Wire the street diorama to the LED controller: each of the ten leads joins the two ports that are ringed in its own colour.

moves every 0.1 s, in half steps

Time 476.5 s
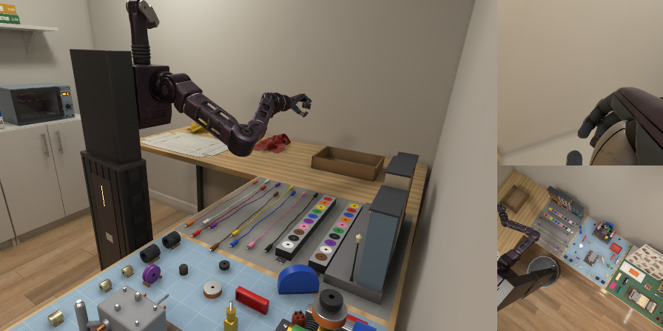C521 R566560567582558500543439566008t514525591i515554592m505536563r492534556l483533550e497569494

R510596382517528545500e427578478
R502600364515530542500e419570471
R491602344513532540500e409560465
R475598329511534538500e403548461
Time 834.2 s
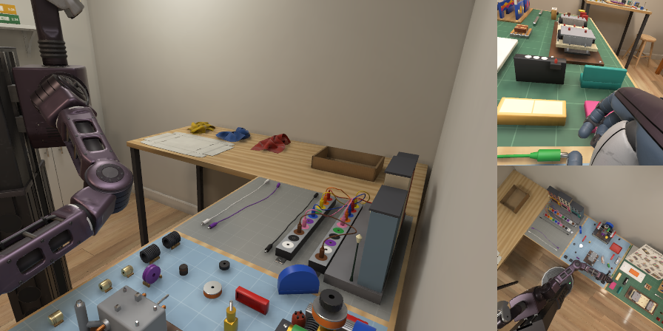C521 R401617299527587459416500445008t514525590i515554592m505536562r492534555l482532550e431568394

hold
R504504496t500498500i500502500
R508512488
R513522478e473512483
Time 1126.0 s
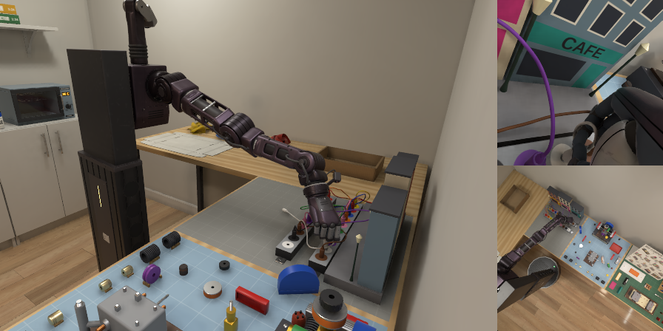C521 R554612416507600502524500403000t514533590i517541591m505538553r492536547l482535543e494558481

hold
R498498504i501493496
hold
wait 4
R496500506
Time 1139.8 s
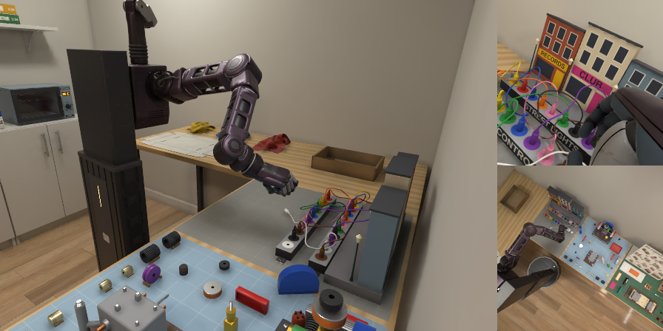C521 R527591440531591528594475476008t514525590i515554591m505537563r492534556l482533550e497515482

R511434470486520500500e519484537
R517424473484522497500e521482545
R523414479482522495500e524486553
R530410489482520493500e528494563
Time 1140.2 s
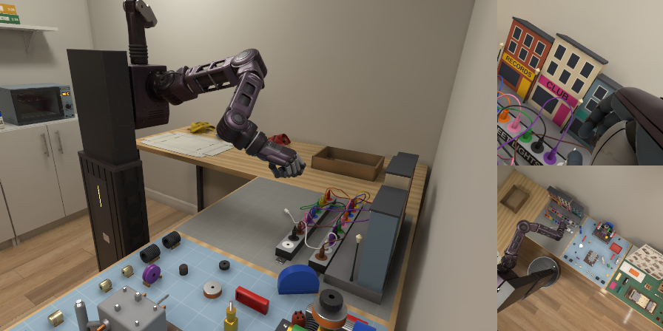C521 R530577433535593514589472465008t514525590i515554591m505537563r492534556l482533550e502511491

R536412499482520491500e530504569
R540418511482518491500e530514575
R541426523482514489500e529528581
R543436535482510489500e526538577
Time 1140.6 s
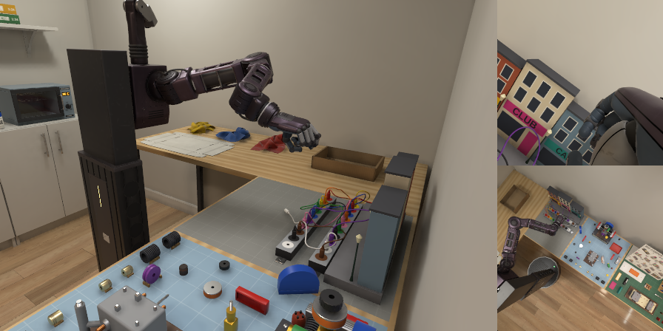C521 R540557433542591495581460458008t514525590i515554591m505537563r492534556l482533550e508514507

R545450543484508490500e522548575
R542466549486506490500e518562573
R536480549488504492500e512568564
R531490547488502492500e506568554
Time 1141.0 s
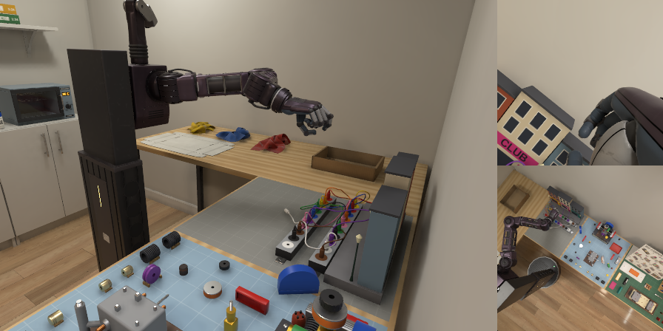C521 R548549441547587484577451458008t514525590i515554591m505537563r492534556l482533550e512526523

R525498543492500494500
R517504539494498494500e497556532
R513506532496498496500e495564522
R509508524496498498500e495548516
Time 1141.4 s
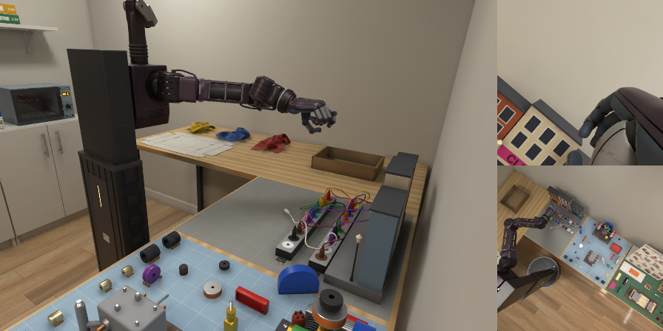C521 R554549450551584479574445462008t514525590i515554591m505537563r492534556l482533550e512538531

R506506514e498522510
R500502508e498514502
Re500502500
hold
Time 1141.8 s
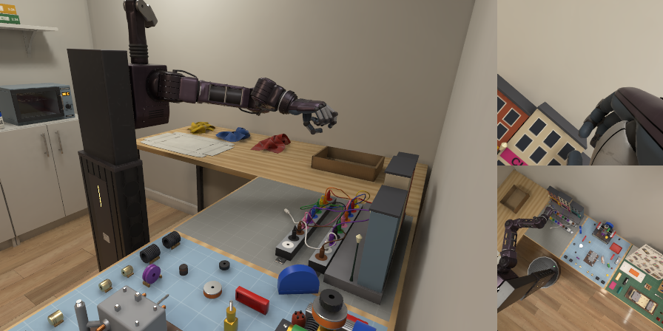C521 R555550452551583479574445462008t514525590i515554591m505537563r492534556l482533550e512541532

hold
hold
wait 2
R496498500
hold
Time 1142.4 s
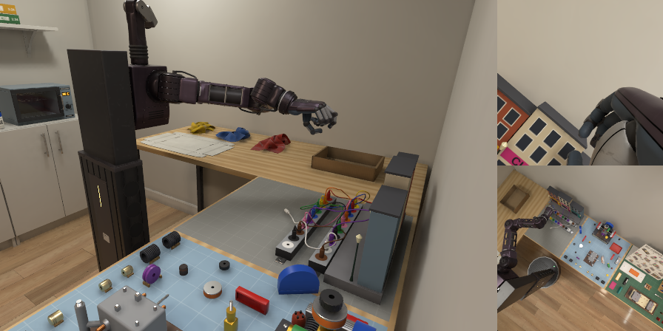C521 R555550452551583479574445462008t514525590i515554591m505537563r492534556l482533550e512541532

R496498500
hold
hold
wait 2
R500500502498502500500e498512500
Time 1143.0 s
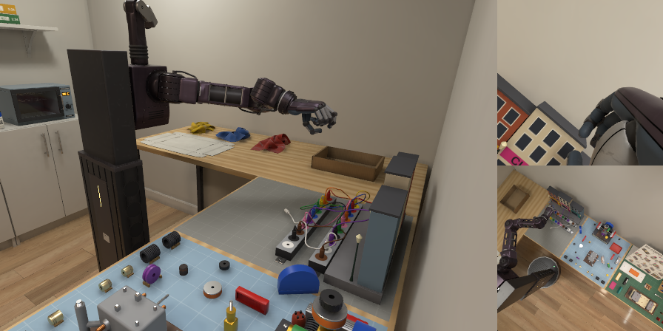C521 R554550452551583479574445462008t514525590i515554591m505537563r492534556l482533550e512541532

R500498504496502498500e496524504
R502498508496502498500e494532504
R502500512496502500500e494534506
R504500514494504500500e490546506
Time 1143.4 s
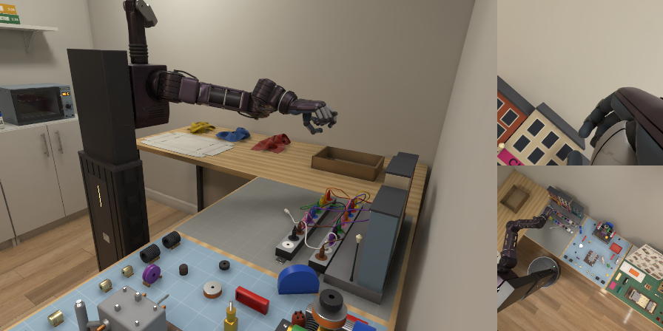C521 R555550453551582476573443463008t514525590i515554591m505537563r492534556l482533550e511547533

R506502514492504498500e486556506
R505504518490502496500e480566501
R503508522490502496500e476570499
R503512524492502496500e470576493
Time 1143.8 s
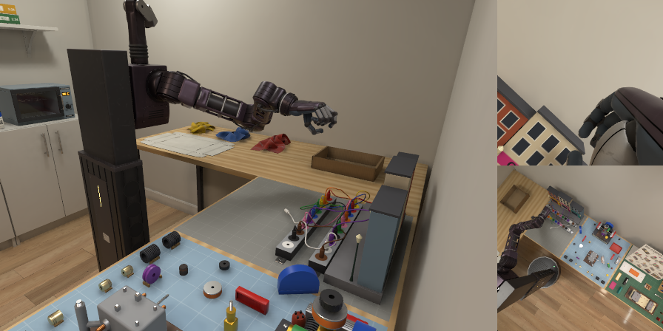C521 R556551456552580469571439465008t514525590i515554591m505537563r492534556l482533550e507560534

R503518526492500496500e462582487
R501524526492498498500e453588479
R499530526492496498500e443590470
R495538528492496498500e435588464
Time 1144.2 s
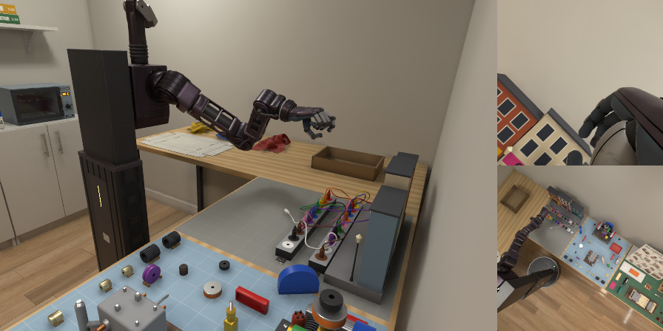C521 R557556462554577465570436469008t514525590i515554591m505537563r492534556l482533550e497578530

R489546526494494498500e427584458
R485552524496492500500e418580447
R477554519498492502500e412570437
R472558515500492502500e404560431
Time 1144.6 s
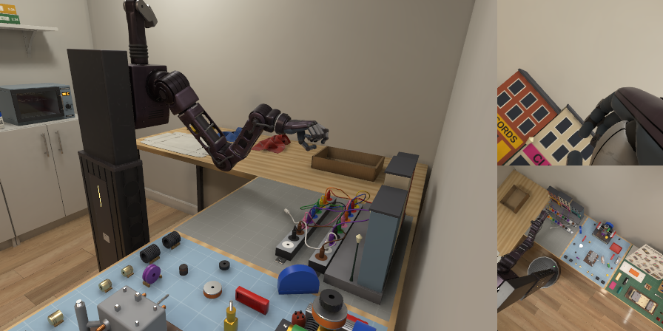C521 R554567467556575465572435474008t514525590i515554591m505537563r492534556l482533550e480595520

R466560511502492504500e400548427
R458562505504492506500e398534425
R452560498506492508500e398522423
R448556494506494510500e398508421
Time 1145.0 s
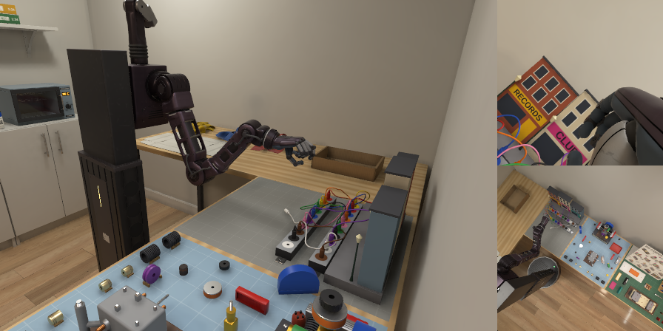C521 R546580468555578471576439477008t514525590i515554591m505537563r492534556l482533550e458603504

R446552490506496510500e400496423
R442546484508496510500e404486427
R443540482510498510500e412478433
R443534482508500512500e420470437
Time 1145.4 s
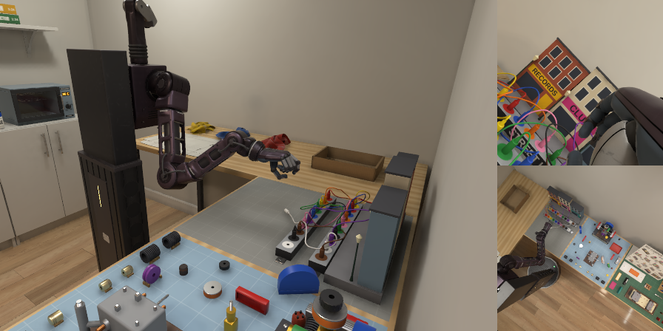C521 R535589465550583476580445476008t514525590i515554591m505537563r492534556l482533550e437601489

R445528482508502512500e426466444
R451520482508502510500e435464452
R455516483506502508500e445464460
R460512485504502508500e453466467
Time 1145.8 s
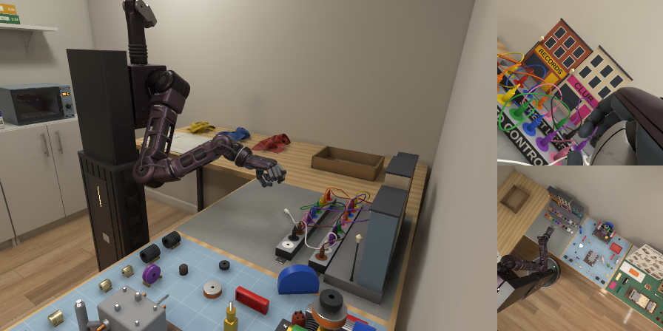C521 R523596461543588480584453472008t514525590i515554591m505537563r492534556l482533550e423594479

R466508487504502506500e463470473
R476504491504502504500e473476479
R482502495504502504500e482484485
R490502498e490490492
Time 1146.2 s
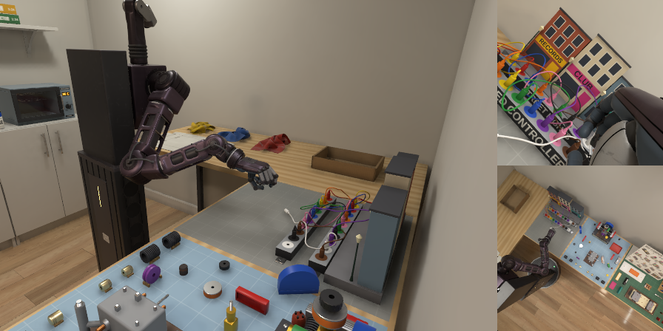C521 R517597458539590482585457469008t514525590i515554591m505537563r492534556l482533550e416589475

Re496496498
hold
hold
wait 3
R502498504
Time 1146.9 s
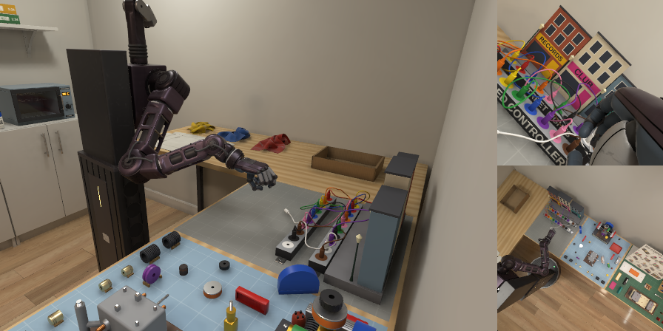C521 R517597458538591483585458469008t514525590i515554591m505537563r492534556l482533550e416588475

hold
hold
hold
R500502504
R506512504502496506500
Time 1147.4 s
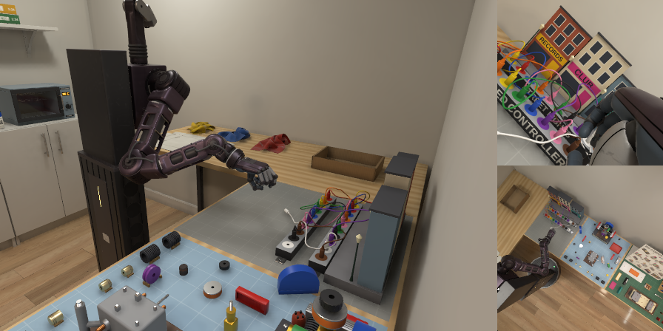C521 R517597458538591483585458469008t514525590i515554591m505537563r492534556l482533550e416588475

R514530504506492514500e520496487
R520548505511484522500e533494483
R526562511517478529500e543490477
R530570515521472533500e555482472
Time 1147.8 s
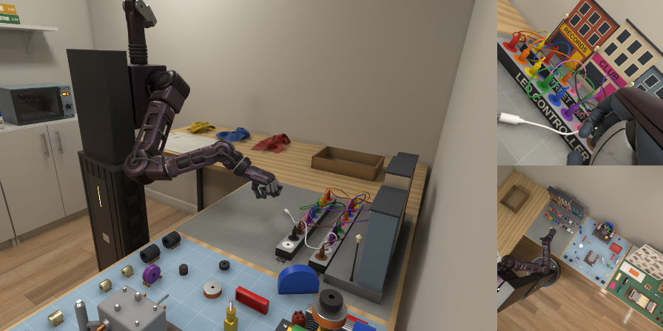C521 R520607459526596494593474476008t514525590i515554591m505537563r492534556l482533550e422587471

R529568517525468535500e565478470
R529560521529464533500e573474468
R529546523531464529500
R529530521533466523500
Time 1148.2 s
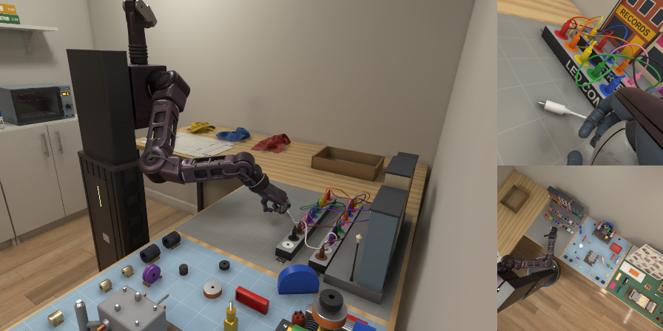C521 R526621464501598517600500498008t514525590i515554591m505537563r492534556l482533550e437582465

R529512519533468517500e579462480
R531496517532472511500e573458482
R532484511528480503500e566462488
R530478507526486499500e556468496
